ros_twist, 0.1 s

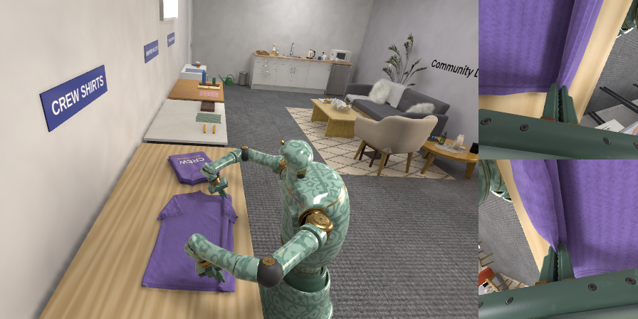R 454 -273 826, -52 1 -86, 86 0 -52, 3. L 489 292 827, -50 0 -87, -87 0 50, 3. Base. Camera 566 1048 1781, -11 -88 -46, -99 8 9

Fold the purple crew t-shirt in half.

right_twist: {linear: {x: 0.006, y: -0.002, z: -0.031}, angular: {x: 0.00, y: 0.09, z: -0.01}}
right_gripper: {position: 0.002}
left_twist: {linear: {x: 0.009, y: -0.001, z: -0.041}, angular: {x: -0.02, y: 0.07, z: 0.01}}
left_gripper: {position: 0.002}
cmd_vel: {linear: {x: 0.000, y: 0.000}, angular: {z: 0.00}}
